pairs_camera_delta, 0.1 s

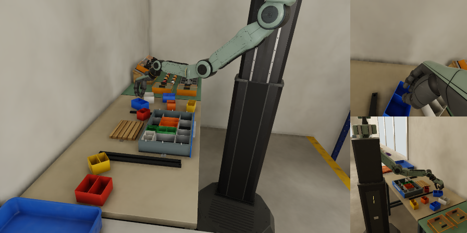R -247 -154 1560, -20 93 30, -75 -34 57, 12, tips 19 40 149, 31 72 150, 8 72 150, -13 48 79. Base. Camera 653, 4 -90 -43

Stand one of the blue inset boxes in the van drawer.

position x=+0 y=+11 z=+5 rotation rx=-0.5 ry=-0.1 rz=+0.1 grip=-1 thumb thumb_x=+0 thumb_y=-1 thumb_z=+0 middle middle_x=+0 middle_y=+0 middle_z=+0 ring ring_x=+0 ring_y=+0 ring_z=-1 | base forward=+0 left=+0 turn_left=+0.0
